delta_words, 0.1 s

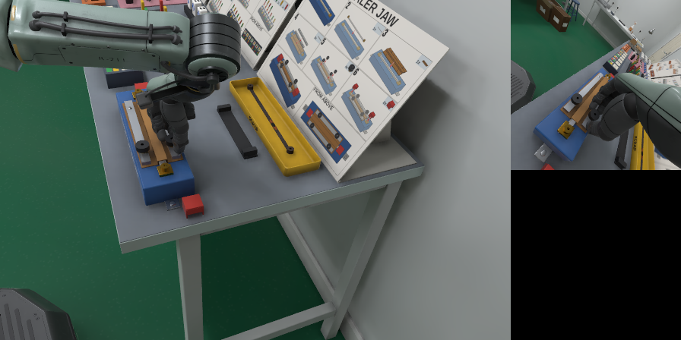R -117 486 599, 1 100 1, -54 0 84, 25, tips 19 34 148, 31 78 150, 8 78 150, -13 48 80. Base. Camera 1361, 5 68 73, 100 -7 0

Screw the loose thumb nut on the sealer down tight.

R up 1 away 1 ccw 17 close 6t500504500i500501500m500495500r500500499 B500500500
